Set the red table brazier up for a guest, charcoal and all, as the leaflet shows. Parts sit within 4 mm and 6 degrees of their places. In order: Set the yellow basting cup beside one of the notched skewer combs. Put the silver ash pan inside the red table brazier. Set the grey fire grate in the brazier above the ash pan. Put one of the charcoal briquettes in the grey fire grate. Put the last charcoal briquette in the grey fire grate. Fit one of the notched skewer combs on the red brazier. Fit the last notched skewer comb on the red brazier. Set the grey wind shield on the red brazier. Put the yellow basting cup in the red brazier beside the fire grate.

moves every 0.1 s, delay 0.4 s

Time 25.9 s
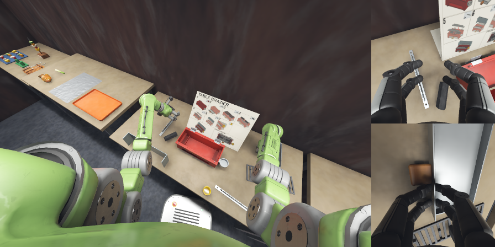C555 R633706331525596488586473457002t518490647i518508648m482508647r482491647e576625276 L480666388545582536562500422043t519530646i518471647m482471647r482529647e452624289

R500494499r500543464
R499488499t500532477i500453458r500542465
R496481499
R492476497500500499500
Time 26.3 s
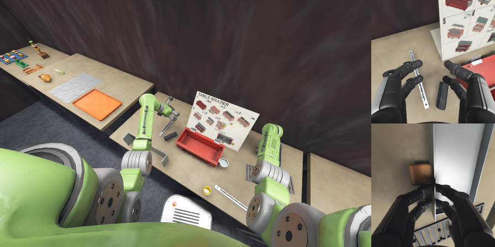C555 R633706330524596488586473457000t518494646i518507647m482507646r482494645e576625275 L480666388545582536562500422043t519530646i518471647m482471647r482529647e452623289

R483469495500499498500
R474465493501499497500
R466463492501499497500
R462462491501499497500
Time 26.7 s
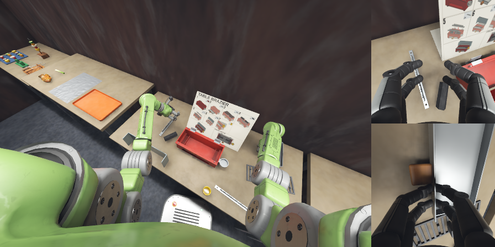C555 R631700330524596488586473457000t518494645i518506647m482506646r482494645e574624273 L480666388545582536562500422043t519530646i518471647m482471647r482529647e452623288

R461462490501499496500
R460462490501499496500e479498482
R460462490501500497500e482498484
R461462491500500497500
